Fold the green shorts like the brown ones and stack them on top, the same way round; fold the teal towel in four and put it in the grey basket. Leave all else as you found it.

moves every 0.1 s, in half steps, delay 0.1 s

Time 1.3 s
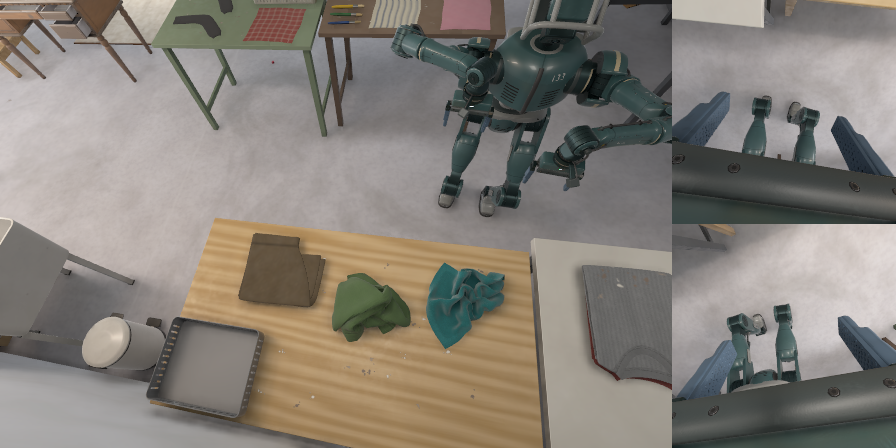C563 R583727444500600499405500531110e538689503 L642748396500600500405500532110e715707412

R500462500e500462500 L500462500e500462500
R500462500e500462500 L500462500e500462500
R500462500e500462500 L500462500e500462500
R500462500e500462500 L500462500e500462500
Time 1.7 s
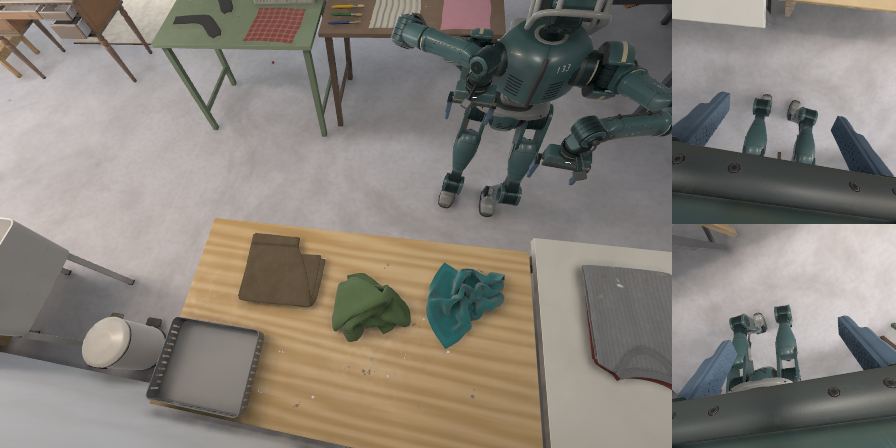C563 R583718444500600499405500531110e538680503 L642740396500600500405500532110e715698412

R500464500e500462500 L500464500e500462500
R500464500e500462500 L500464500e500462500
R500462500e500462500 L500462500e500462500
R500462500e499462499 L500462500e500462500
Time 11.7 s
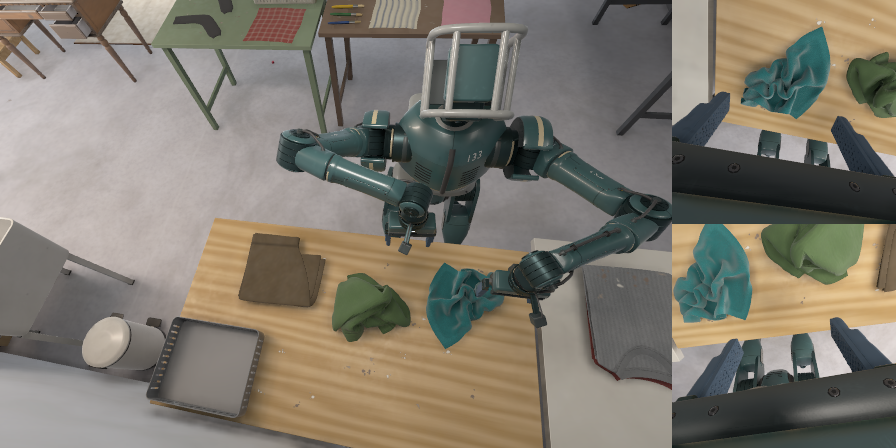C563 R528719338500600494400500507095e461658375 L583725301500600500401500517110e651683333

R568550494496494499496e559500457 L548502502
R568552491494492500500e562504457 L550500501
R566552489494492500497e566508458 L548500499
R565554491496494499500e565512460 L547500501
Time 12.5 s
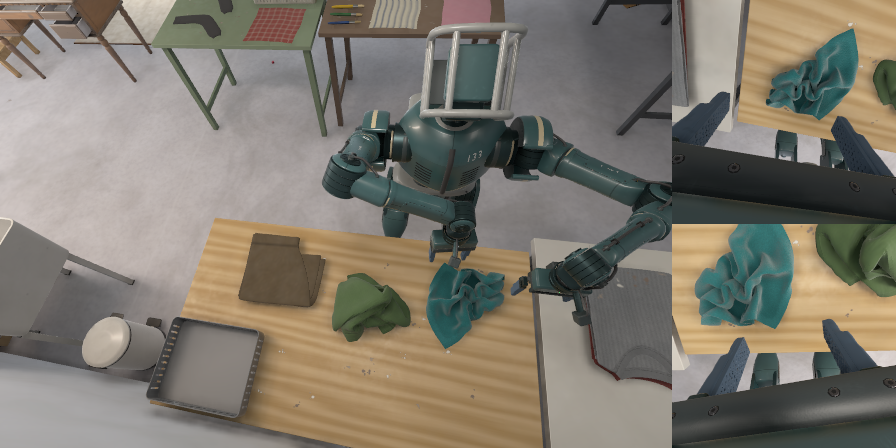C563 R558743334501599487400500498080e489661356 L605725301500600500401500517110e666687342

R561558484497496497496 L547500501
R558558481497498500500 L547502501e526504525
R558560478497498500500 L548502502e524502527
R556560477 L550500501
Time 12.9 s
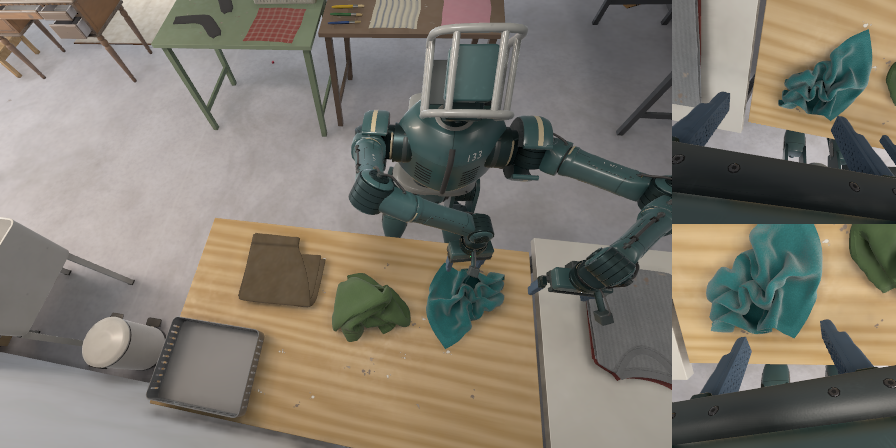C563 R571756330500599486400500495076e504669350 L615726301500600500401500517110e673689348

R551562477499496499496e558544487 L548500499
R548566477497496500500e549558484 L548500499
R544570478496496499500e531586477 L548502502
R535576481e517602477 L548502502
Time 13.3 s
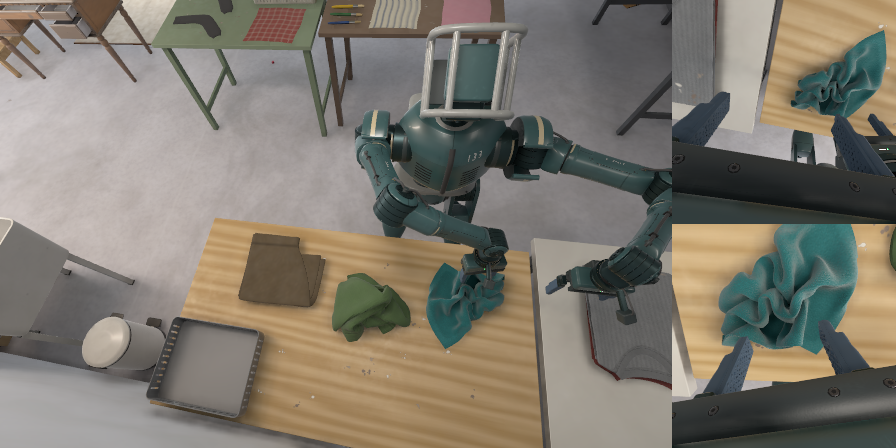C563 R583770325501599484400499492072e517680346 L626726302500600500401500517110e678691353

R525578486499498499500e508608483 L547502501
R520582488e504610490 L548500499
R514584491e504608499 L548500499
R510578496e506588506 L544500501
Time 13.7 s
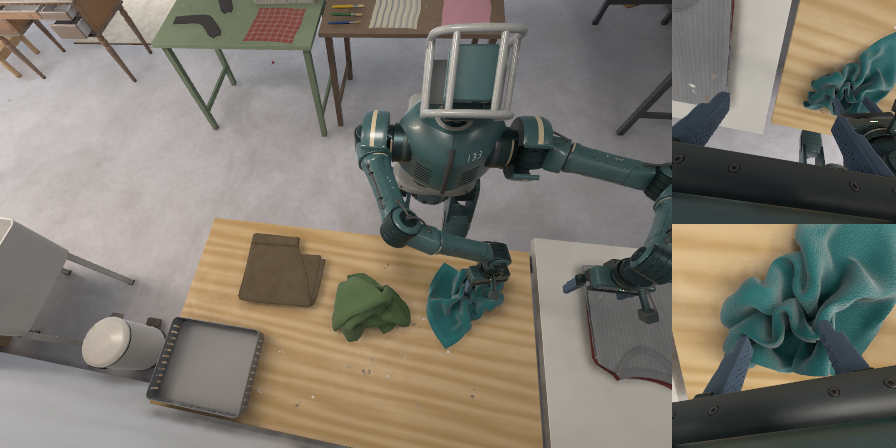C563 R589788321501599484400500491072e520704342 L637726302500600500401500517110e682693359

R506568497e504574510 L540502502
R503552497497500500497e504552510 L530502501
R501540499 L521502501
R500522500 L511500500
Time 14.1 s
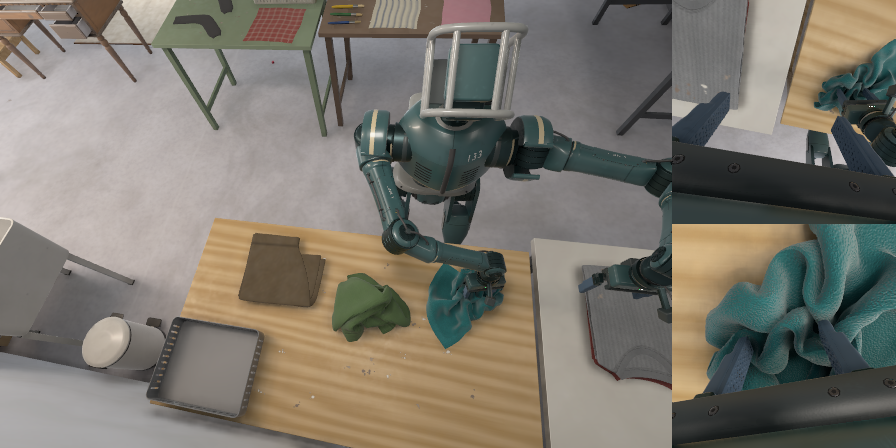C563 R591803320501599483400500491069e521720344 L646726302500600500401500517110e684695362

hold
hold
R497510500501500501500
hold
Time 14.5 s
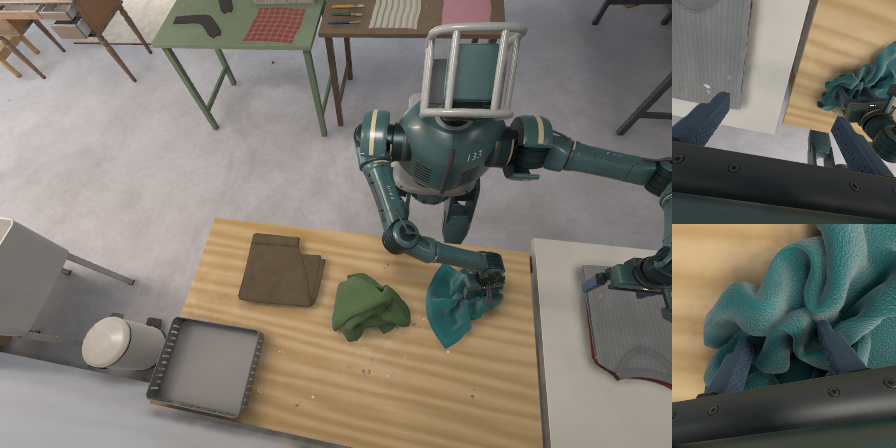C563 R591804320502598482400501491069e521722344 L647726302500600500401500517110e685695363

hold
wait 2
L501502496
hold
hold
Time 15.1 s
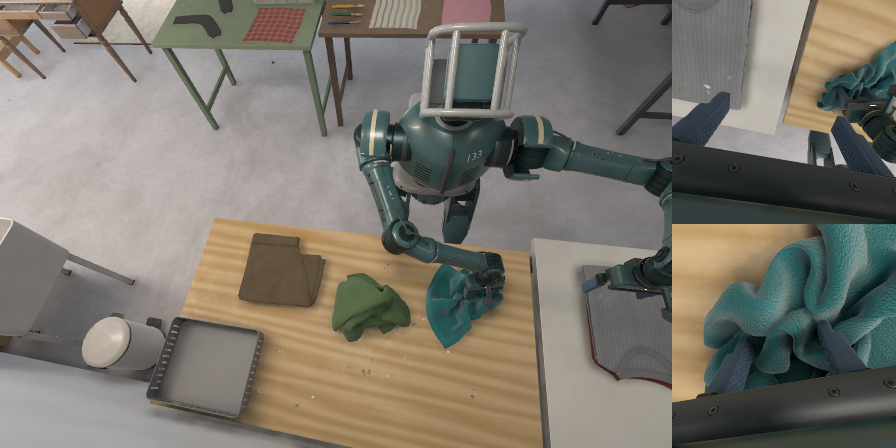C563 R591804320503598482400501491069e521722344 L647726302500600500401501517110e685695363

hold
R497508500500500503493
hold
hold
R497508500501500501493
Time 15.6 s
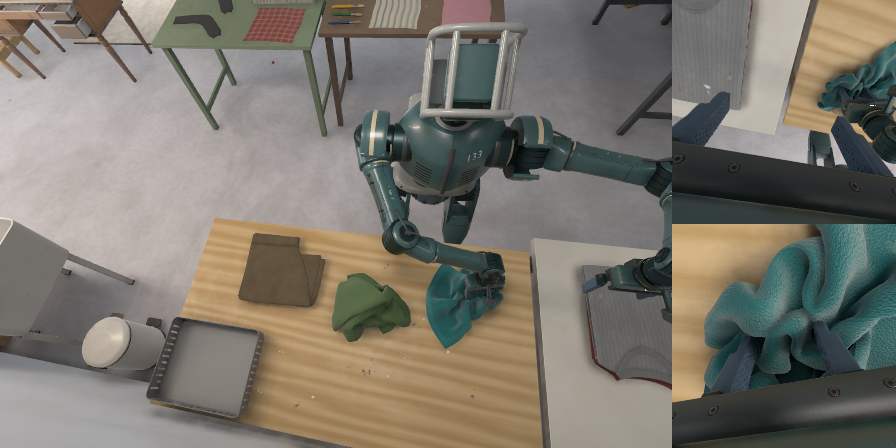C563 R591804320502598482400501491062e521722344 L647726301500600500401501517110e685695363

L500500500
R497508500500500503493
hold
R497506500501500501493
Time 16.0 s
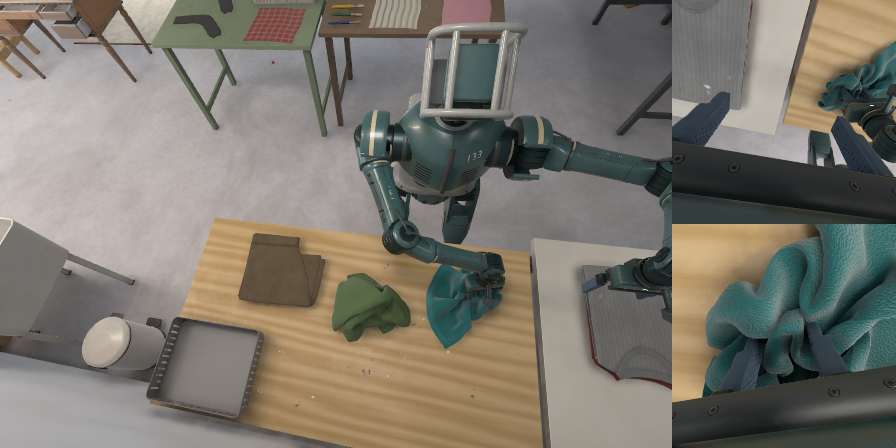C563 R591805320502598482400501491049e521722344 L647726302500600500401501517110e685695363

hold
R497506500500500503493
hold
R497504500500500500493
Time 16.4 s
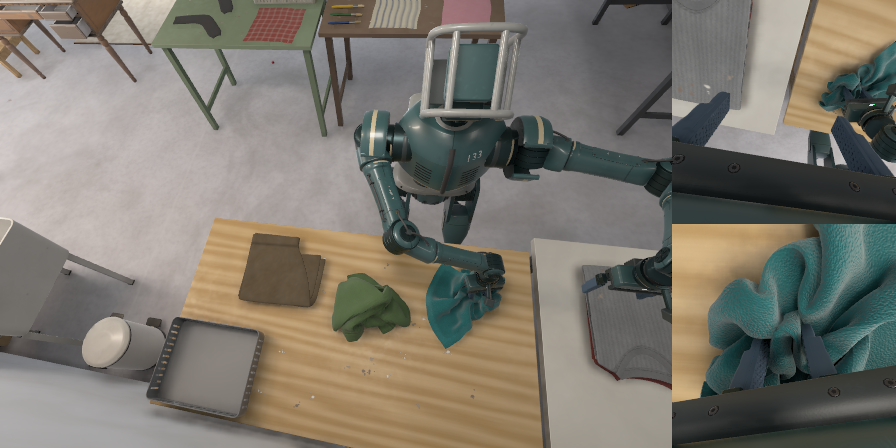C563 R591805320502598483400500491036e522722344 L647726302500600500401501517110e685695363

hold
R497504500501500501493
hold
R497504500500500500493
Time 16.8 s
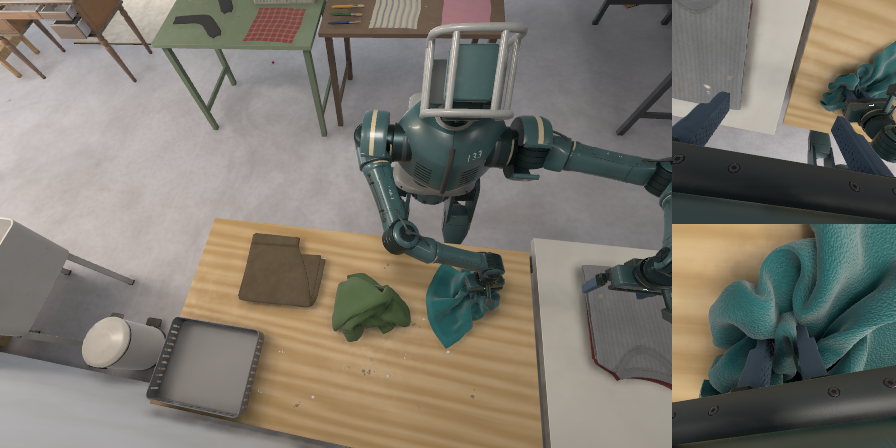C563 R591805320502598483400500490026e522722344 L647726302500600500401501517110e685695363

hold
R497504500501502501493
hold
hold
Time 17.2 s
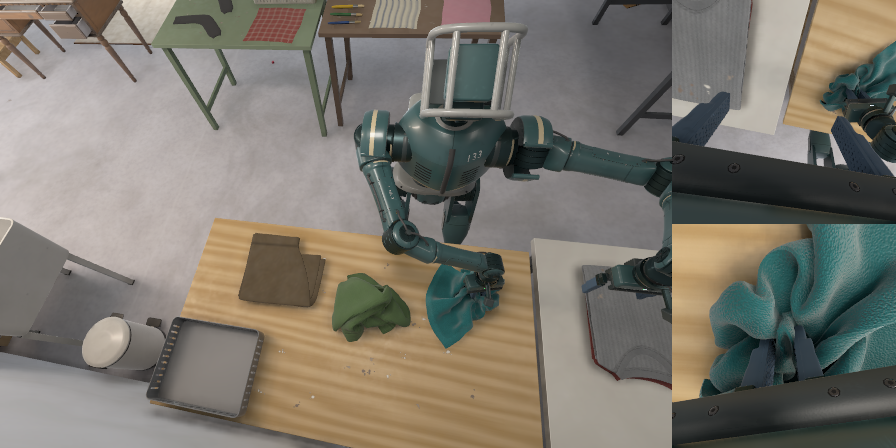C563 R591805320502598483400500491021e521722344 L647726302500600500401501517110e685695363

R500506500500500500500
R500506500500500500493
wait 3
R497492500500500500500
R499476499497502500500
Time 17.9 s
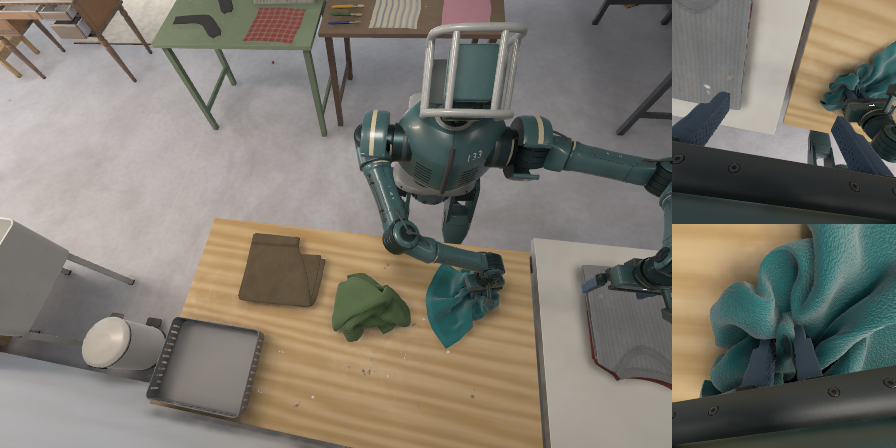C563 R591805320502598482400500491020e522722344 L647726302500600500401501517110e685695363

R499460499
R499444499494502500500
R497432497494504500500
R497426494494504500500
